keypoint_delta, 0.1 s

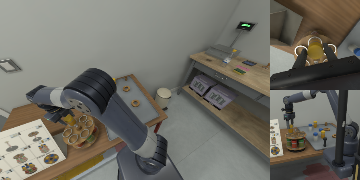R -404 517 258, 0 100 1, 32 -1 95, 50. Base. Camera 708, 0 71 70, 100 0 0

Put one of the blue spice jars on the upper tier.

R502475501499500500499500500
